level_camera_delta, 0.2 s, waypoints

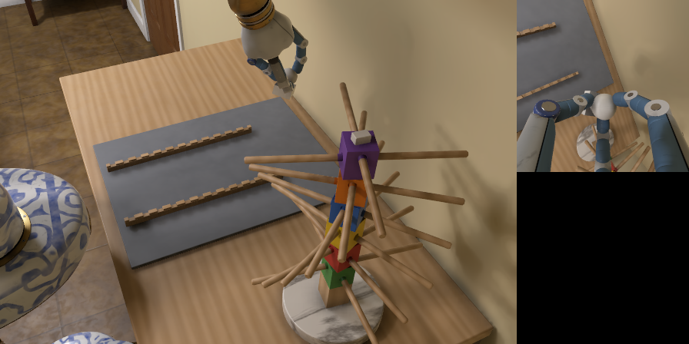R 49 501 788, 34 90 27, 86 -19 -47, 27, tips 0 -21 146, 20 11 146, -18 11 146. Base. Camera 807, 0 68 73, 100 0 0

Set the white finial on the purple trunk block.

R510466443495530499485t500506497i491495496m509495496
